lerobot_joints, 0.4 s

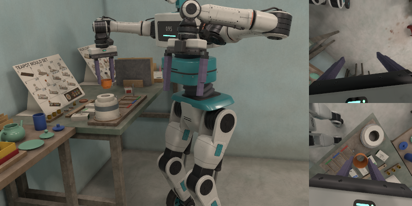R joints 99 45 -93 112 -83 92 -18, 415 -181 172, -1 -1 -100, 100 -10 -1, 57. L joints 136 83 -120 116 -88 94 -134, 405 421 233, 20 6 -98, -26 97 0, 128. Torso joints 364. Base. Camera 1024 1227 496, -51 -81 -29, -84 55 -6
{"right_j1.pos": 99.0, "right_j2.pos": 44.8, "right_j3.pos": -93.0, "right_j4.pos": 111.9, "right_j5.pos": -82.8, "right_j6.pos": 91.7, "right_j7.pos": -17.5, "right_grip.pos": 44, "left_j1.pos": 135.5, "left_j2.pos": 83.1, "left_j3.pos": -119.6, "left_j4.pos": 115.7, "left_j5.pos": -87.7, "left_j6.pos": 93.7, "left_j7.pos": -133.9, "left_grip.pos": 100, "t1.pos": 363.9, "forward.pos": 0.0, "left.pos": 0.0, "turn_left.pos": 0.0}

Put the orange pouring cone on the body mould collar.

{"right_j1.pos": 98.9, "right_j2.pos": 28.5, "right_j3.pos": -92.8, "right_j4.pos": 97.0, "right_j5.pos": -82.4, "right_j6.pos": 90.8, "right_j7.pos": -17.3, "right_grip.pos": 36, "left_j1.pos": 135.5, "left_j2.pos": 83.2, "left_j3.pos": -119.6, "left_j4.pos": 115.8, "left_j5.pos": -87.7, "left_j6.pos": 93.6, "left_j7.pos": -133.9, "left_grip.pos": 100, "t1.pos": 364.4, "forward.pos": 0.0, "left.pos": 0.0, "turn_left.pos": 0.0}
